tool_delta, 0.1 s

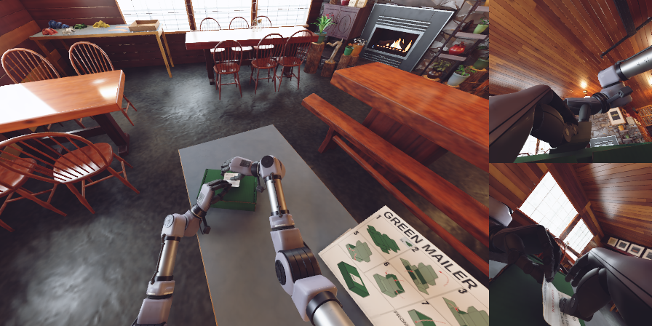R -72 602 429, -51 84 18, -80 -54 25, 29, tips 15 27 124, 23 70 125, 5 70 125, -13 71 122, -33 71 109. L -68 593 368, 79 20 57, 6 92 -40, 0, tips 17 -43 123, 21 -54 125, 5 -50 125, -10 -43 119, -28 -48 109. Base. Head 1 50. Camera 1511, 0 77 64, 100 0 0

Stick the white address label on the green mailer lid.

R503497506500501500512t502487501i500500500m500500500r500501500l500500500 L499500501500500500500t501492497i499507497m500503498r500500500l500499500 B500500500
